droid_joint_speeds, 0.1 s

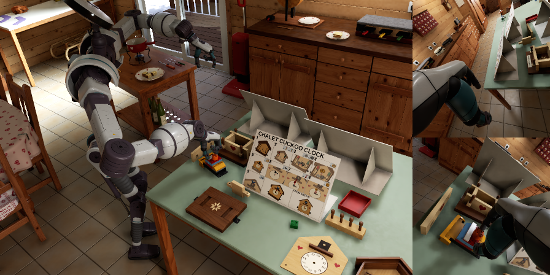R joints 58 74 -73 123 52 -42 24, 528 -272 116, -1 -1 -100, 82 57 -1, 23, tips 21 28 153, 22 88 155, 9 55 93. L joints 100 77 -88 127 67 -61 41, 579 300 352, 0 -1 -100, -97 26 0, 46, tips 21 -12 153, 21 -104 154, 8 -54 93. Torso joints 552. Base. Camera 446 -1797 1295, 3 82 -58, 99 -10 -9

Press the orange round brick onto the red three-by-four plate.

[0.36, 0.06, -0.22, 0.08, 0.13, -0.06, 0.03, 0.81, 0.000, 0.000, 0.000, 0.000, 0.000, 0.000, 0.000, 0.000, 0.000, 0.01, -0.01, 0.00, -0.01, 0.00, 0.00, 0.00, 0.61, 0.000, 0.000, 0.000, 0.000, 0.000, 0.000, 0.000, 0.000, 0.000, -0.002, 0.000, 0.000, 0.00]
